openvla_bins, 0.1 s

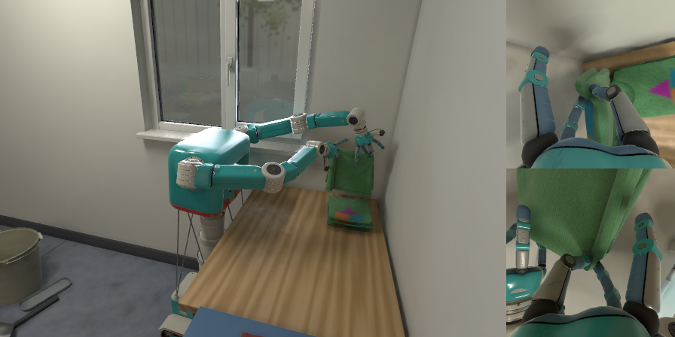R 414 -84 1492, 65 2 76, -55 -67 49, 2, tips 0 -4 122, 79 0 121, 0 12 123, -75 0 121. L 569 -65 1458, 44 81 38, 23 31 -92, 2, tips 0 6 123, 76 0 122, 0 -10 123, -76 0 122. Base. Camera 1560, 3 -93 -38

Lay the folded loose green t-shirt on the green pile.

128 130 129 128 128 128 0 128 128 128 128 128 128 128 128 128 128 128 128 128 129 128 128 128 128 0 128 128 128 128 128 128 128 128 128 128 128 128 128 128 128
